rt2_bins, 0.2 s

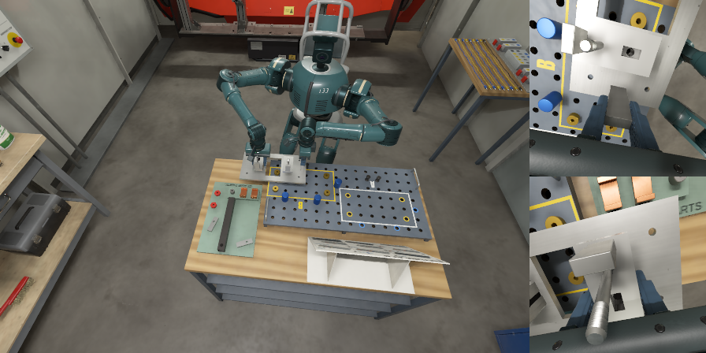R 487 -93 950, 0 0 -100, 38 -93 0, 45. L 410 99 993, 0 0 -100, -93 -37 0, 28. Base. Camera 1129 314 1915, -49 -29 -82, -48 88 -3

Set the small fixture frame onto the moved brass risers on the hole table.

0 124 157 131 128 128 128 174 124 158 131 128 128 128 255 128 128 128
